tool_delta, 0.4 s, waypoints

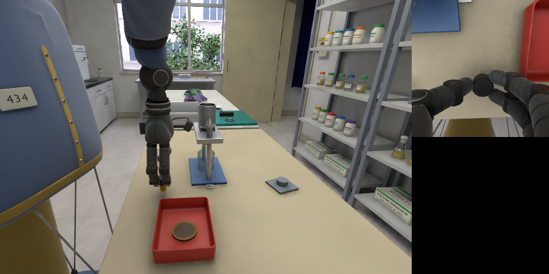R -113 308 531, 1 100 0, 2 0 -100, 21, tips 0 -22 175, 15 22 178, -15 23 177. Base. Camera 368, 1 34 94, 100 -2 0

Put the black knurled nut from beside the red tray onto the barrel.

R526489413500500446485t500510497i500492497m500492498
